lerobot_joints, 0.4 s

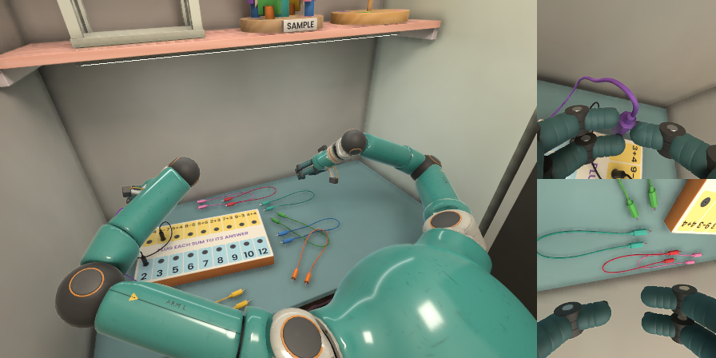R joints 94 74 -29 124 69 -88 -18, 573 -180 192, 66 20 -72, -1 97 26, 22, tips 0 -20 129, 12 19 131, -12 19 131. L joints 132 82 -79 105 56 -103 -138, 629 381 246, 54 59 -60, 83 -23 51, 5, tips 0 11 130, 12 -13 131, -12 -8 130. Torso joints 300. Base. Camera -77 373 716, 72 -44 -54, -55 -84 -4
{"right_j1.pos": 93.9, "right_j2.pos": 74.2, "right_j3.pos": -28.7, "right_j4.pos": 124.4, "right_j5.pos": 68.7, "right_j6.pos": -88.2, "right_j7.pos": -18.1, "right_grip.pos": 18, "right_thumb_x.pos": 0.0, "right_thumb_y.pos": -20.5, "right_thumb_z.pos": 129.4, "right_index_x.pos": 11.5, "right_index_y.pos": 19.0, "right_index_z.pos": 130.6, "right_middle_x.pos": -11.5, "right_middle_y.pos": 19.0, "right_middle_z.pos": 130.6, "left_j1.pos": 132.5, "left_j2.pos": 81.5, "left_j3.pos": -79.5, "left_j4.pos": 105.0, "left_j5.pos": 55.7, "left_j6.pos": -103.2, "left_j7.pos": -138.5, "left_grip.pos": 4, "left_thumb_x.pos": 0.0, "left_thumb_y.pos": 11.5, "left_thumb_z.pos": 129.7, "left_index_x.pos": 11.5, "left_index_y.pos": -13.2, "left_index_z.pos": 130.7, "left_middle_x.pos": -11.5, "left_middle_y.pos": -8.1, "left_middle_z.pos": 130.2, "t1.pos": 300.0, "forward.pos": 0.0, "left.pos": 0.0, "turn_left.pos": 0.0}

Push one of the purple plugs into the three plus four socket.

{"right_j1.pos": 93.9, "right_j2.pos": 74.3, "right_j3.pos": -28.6, "right_j4.pos": 124.4, "right_j5.pos": 68.8, "right_j6.pos": -88.2, "right_j7.pos": -18.1, "right_grip.pos": 18, "right_thumb_x.pos": 0.0, "right_thumb_y.pos": -19.7, "right_thumb_z.pos": 128.8, "right_index_x.pos": 11.5, "right_index_y.pos": 19.2, "right_index_z.pos": 130.8, "right_middle_x.pos": -11.5, "right_middle_y.pos": 19.2, "right_middle_z.pos": 130.8, "left_j1.pos": 128.8, "left_j2.pos": 65.3, "left_j3.pos": -88.4, "left_j4.pos": 78.3, "left_j5.pos": 47.3, "left_j6.pos": -97.9, "left_j7.pos": -150.1, "left_grip.pos": 0, "left_thumb_x.pos": 0.0, "left_thumb_y.pos": 7.6, "left_thumb_z.pos": 127.5, "left_index_x.pos": 11.5, "left_index_y.pos": -8.7, "left_index_z.pos": 127.9, "left_middle_x.pos": -11.5, "left_middle_y.pos": -9.1, "left_middle_z.pos": 130.6, "t1.pos": 299.9, "forward.pos": 0.0, "left.pos": 0.0, "turn_left.pos": 0.0}
